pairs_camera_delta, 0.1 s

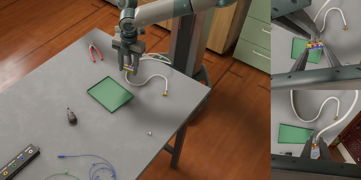R -11 -123 1277, 9 97 22, 85 4 -53, 22. L -30 -88 1239, -3 65 76, 91 33 -24, 54. Camera 1020, 0 -66 -76

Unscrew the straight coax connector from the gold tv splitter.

R: position x=+0 y=+1 z=+0 rotation rx=-1.3 ry=+2.8 rz=-2.5 | L: position x=-1 y=-1 z=+1 rotation rx=+1.3 ry=-2.5 rz=+2.2 grip=-10
